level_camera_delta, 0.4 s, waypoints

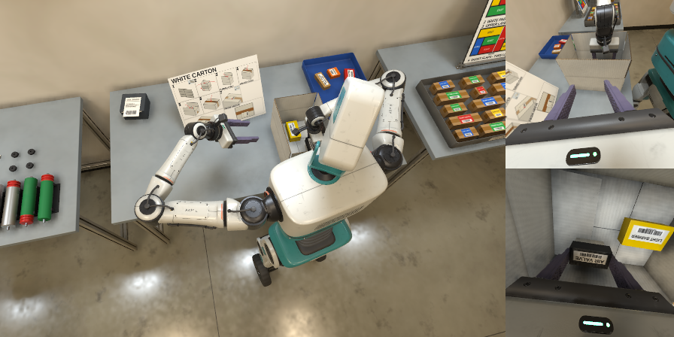R 301 1206 683, 17 98 3, -21 0 98, 89. L 3 1007 635, 73 58 36, 45 0 -90, 70. Base. Camera 1264, 1 91 42, 100 -1 0

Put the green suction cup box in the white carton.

R500499500500500500513 L500500500 B500500500
